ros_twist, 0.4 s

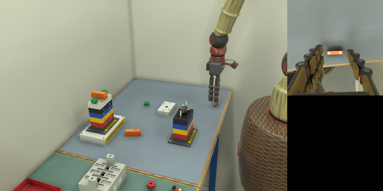R 324 -293 56, -1 0 -100, -16 -99 0, 52. Camera 244 1006 705, 29 -84 -45, -95 -30 -5

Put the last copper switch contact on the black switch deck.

twist: {linear: {x: -0.001, y: 0.003, z: -0.053}, angular: {x: 0.00, y: -0.01, z: 0.00}}
gripper: {position: 0.052}
